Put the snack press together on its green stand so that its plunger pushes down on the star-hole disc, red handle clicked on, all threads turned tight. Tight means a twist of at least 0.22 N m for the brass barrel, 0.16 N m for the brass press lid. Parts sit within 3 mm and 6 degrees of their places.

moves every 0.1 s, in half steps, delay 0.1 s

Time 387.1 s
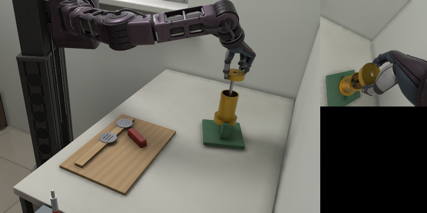C529 R560584459500600500582500557054t512507604i520573605m505573605r492536548l482535543e478555450

hold
R494498502
hold
hold
hold
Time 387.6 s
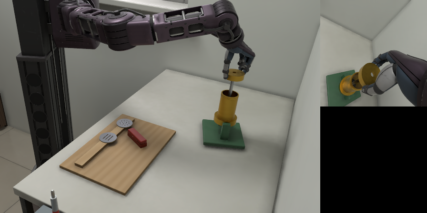C529 R560584459500600500582500557054t512507604i520573605m505573605r492536548l482535543e478555449

R496506501500498500500
R496516501
R496522501
R499522503
R499520503
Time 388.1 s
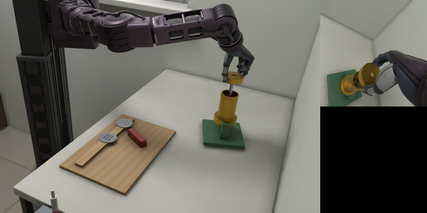C529 R559587458500600500582500557054t512507604i520573605m505573605r492536548l482535543e477556449

R499518503
R496518501
R496522501
R497524503
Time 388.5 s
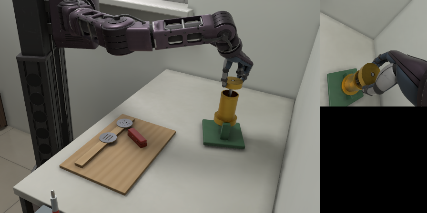C529 R560592458500600500582500557054t512507604i520573605m505573605r492536548l482535543e477558448

R499524503
R497522503
R496518501
R499514503
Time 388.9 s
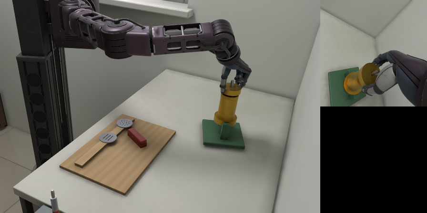C529 R559597459500600500582500558054t512507604i520573605m505573605r492536548l482535543e476561448

R499510503
R499506503
hold
hold
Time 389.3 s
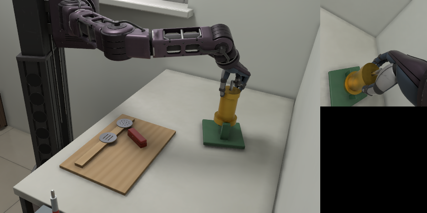C529 R559599459500600500582500557054t512507604i520573605m505573605r492536548l482535543e476562448

R498500501500542500500
R496500501498586501500
R497500503500610500500e463480478
R497502503500614500500
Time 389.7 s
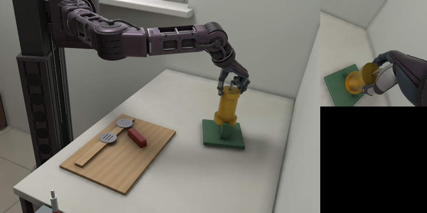C529 R559599459499600499597501526054t512507604i520573605m505574605r492536548l482535543e473561445

R497502503500616500500
R499502503499622498500
R499500503499616498500e548474535
R499500503498606501500e555454547
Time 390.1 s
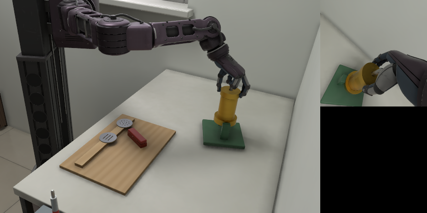C529 R559599459500600501587500451054t511507604i520574605m505574605r492536548l482535543e473558446

R498502505499594503500e558430559
R498504505499596503500e565410584
R496504501499604503500t503513499i499491500m500492500e574408611
R497498499498586501500e562434602
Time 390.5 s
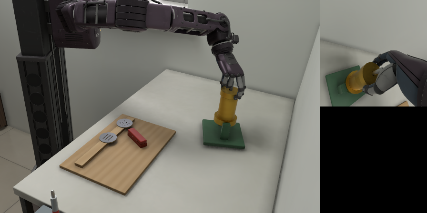C529 R560600459500600501539501408054t512508604i520574605m505574605r492536548l482535543e484546457

R498498501497548499500
hold
hold
hold
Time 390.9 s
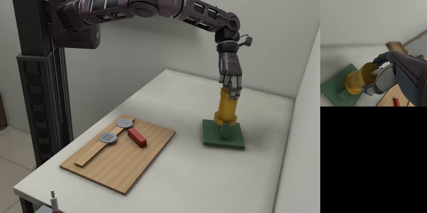C529 R559599459501600500509500400054t513507604i520573605m505573605r492536548l482535543e492537470

R499500503501498502500t500510500i499494500m500496500
R499500503500494500500t500503500i500498500m500499500
R499500503500490500500t500499500i500501500m500501500
R497500503500480500500t500497500i500503500m500503500
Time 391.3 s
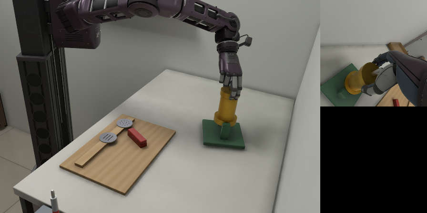C529 R560599459500600500512500401055t514506604i520574605m505574605r492536548l482535543e492537470

R497500503500446500500t500494500i500505500m500505500
R497500503502408499500t499493500i500507500m500507500r500499504l501498502e439510421
R496498501502386499500t499495500i500504500m500504500r500499503l500498504e423542399
R496496500500382500500t499498500i500501500m500501500r500497504l500499503e421562404
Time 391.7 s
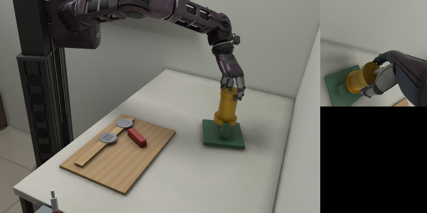C529 R559600459499600500551501414068t513500604i520580605m505580605r492535549l482534544e486537462

R497496499500380500500i500498500r500498503l500500502
R498496501499382498500i500499500l500500501
R500496500501386497500r500500502l500500501
R499498498501394497500l500500501
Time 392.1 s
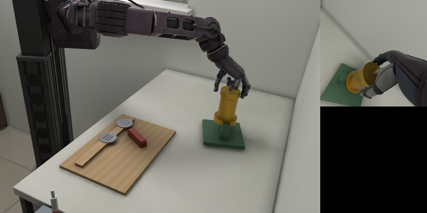C529 R559600459499600500597501477069t513499604i520579605m505580605r492533553l482533547e473547447

R499498498502398499500r500501502l501500503
R500498500500400500500
R501498502500412500500
R499500503499444498500l500500501
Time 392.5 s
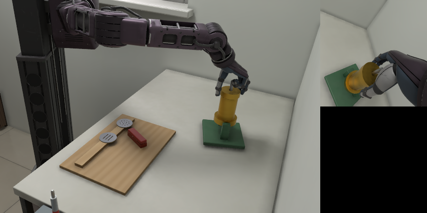C529 R559599458499600500591501542069t513499604i520580605m505580605r492534555l482533550e472553446

R499500503
hold
R497498503500500500500
Rt500502500i500498500m500498500
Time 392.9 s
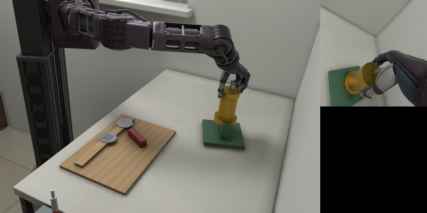C529 R559600458500600500582500557069t513499604i520580605m505580605r492534555l482533550e476555448

R499498503t500505500i500495500m500495500
Rt500505500
R499496503500502500500t500505500i500495500m500495500
R499498503500504500500t500505500i500495500m500495500
R499498503500506500500t500505500i500495500m500495500
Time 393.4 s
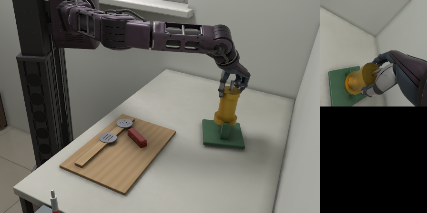C529 R559599459500600500582500557059t513504604i520575605m505575605r492534555l482533550e476555448

R496498501500508500500t500501500i500499500m500499500
R496498501498534501500t500507500i499498500m500498499l500500499
R498498501498570501500t501512500i499495500m500495499r500500498l500500498
R499498503499594498500t501514499i499493500m500493499
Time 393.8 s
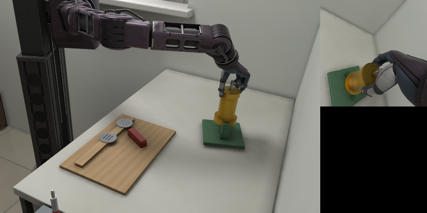C529 R559600459499600500587501549056t512505604i520574605m505574605r492534555l482533550e474554447

R497498503501602497500i499492500r500500497l501500498
R499498503501604497500t501513499i499491500m500492499l501500498
R499498503500612500500r500500498e524486518
R499498503500620500500t502513499r500500498l500500498
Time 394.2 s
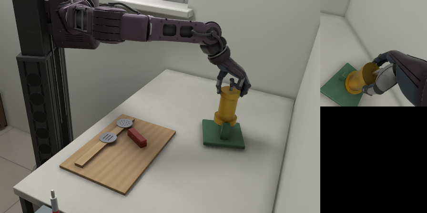C529 R559600459500600500599500486054t512507604i520574605m505574605r492534552l483533547e471550446

R499498503500624500500e561478551
R499498503500626500500r500500498l500500498e575456576
R497500503498626501500e583442601
R496500501498622501500r499500498l500501498e585440623
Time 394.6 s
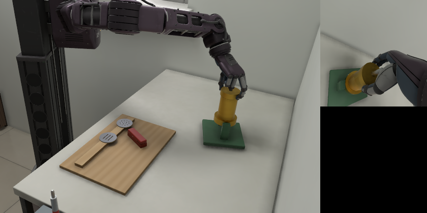C529 R560600459500600501559501419054t513507604i520573605m505573605r492534550l482533545e482545455

R498496501498586501500e559458599
hold
R496496501500510500500r500501499l500501499
R496496501
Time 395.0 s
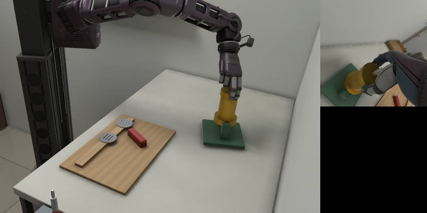C529 R560600459500600500505500400054t513507604i520573605m505573605r491534548l482534544e493537472

hold
R497498503500498500500t500508500i499496500m500497500
R497498503500496500500t500501500i500499500m500499500
R497496503500492500500t500498500i500502500m500502500r500499500
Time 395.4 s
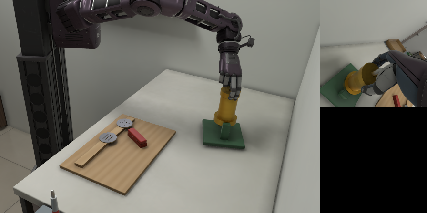C529 R560600459500600500504500400054t514506604i520573605m505573605r492534548l482535543e493537472

R499498503500488500500t500496500i500504500m500504500
R499498503500468500500t499493500i500506500m500506500r500500502l500500501
R499500503500428500500r500500502l500499503e454500439
R496500501500396500500t499497500i500502500r500501504e429526401
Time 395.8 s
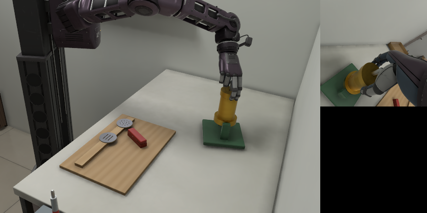C529 R560600459500600500515500401063t514502604i520577605m505577605r492534548l482535543e491536470

R496498501502380499500r500500503l500499504e417558389
R498496501501378497500e421568404
R498496501499376498500r500500502l500500502
R498496501499380498500l500500501
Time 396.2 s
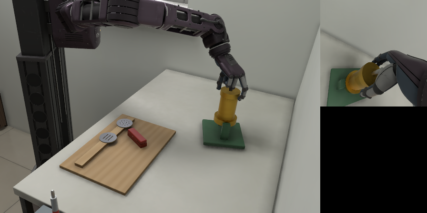C529 R559600459499600501577501437068t513499604i520580605m505580605r492534552l482533547e478544452

R498498501499388498500r500500502l500500501
R498498501502394499500
R500500500502396499500r500500502l501500501
R500498500500398500500l501499501e531542513
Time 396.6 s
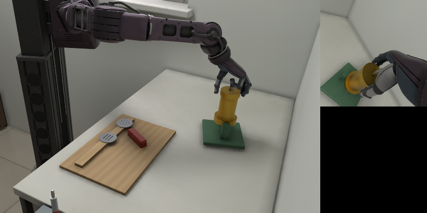C529 R559600459499600500600501508068t513499604i520579605m505580605r492534554l481533549e471550445

R501498502499422498500l501500501
R497500503501456497500l500500501
hold
R496498501
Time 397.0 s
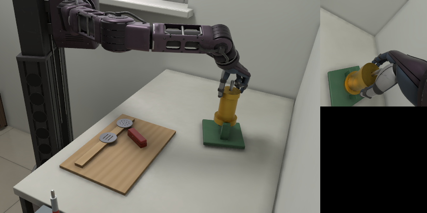C529 R560600459500600500583500556068t513499604i520579605m505580605r492534555l482533550e476556448

hold
Rt500505500i500495500m500495500
R499498503498502501500
R499498503t500505500m500495500
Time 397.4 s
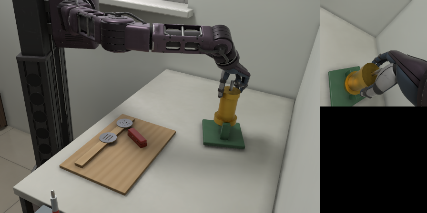C529 R559600459500600500582500557064t513501605i520577605m505577605r492534555l482533550e476556448

R499498503500504500500t500505500i500496500m500495500
R498498501500506500500t500505500i500495500m500495500
R498498501500506500500t499500500m500498500
R498498501500516500500t500503500i499499500
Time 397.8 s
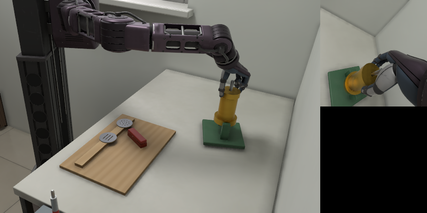C529 R560599459500600500584500555056t513505604i520573605m505573605r492534555l482533550e475556448

R498500501500548500500t500508500i499497500m500496499r500500499l500500499
R498500501500580500500t501514500i499495500m500494499r500500497l500500498
R496498501499600498500t501515499i499494500m500493499l501500498
R496498501500606500500i499492500m500492499l501500498
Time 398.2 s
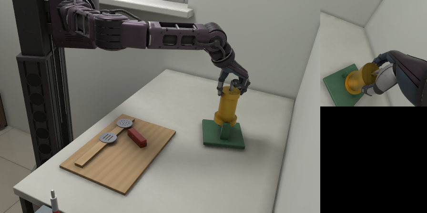C529 R560600459499600500598501522054t513506605i520573605m505573605r492534553l482533549e472555445

R499498503500610500500r500500498l501500498
R499498503500618500500m500491499r500500498
R499498503499622498500r500500498l500500498e554472543
R499500503499626498500e569454565
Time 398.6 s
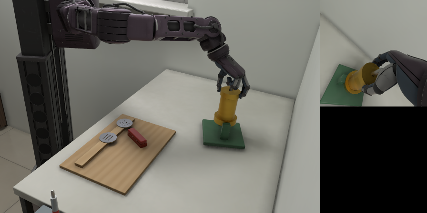C529 R559600459499600500586501450054t513507604i520573605m505574605r492534551l483533547e474551447

R497500503500626500500r500500498l500500498e578440588
R496502501499626503500e585434617
R496498501498606501500e574446615
R498496501497562499500r500501498l500501498
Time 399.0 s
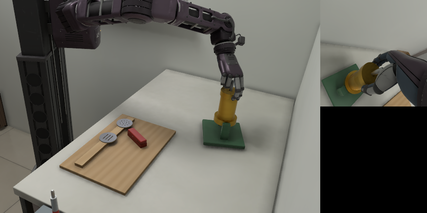C529 R559600459499600500521501402054t514507604i520573605m506573605r492534549l482533545e488540463

hold
R496498501
hold
Rt499512500i499495500m500495500r499501500l500501500
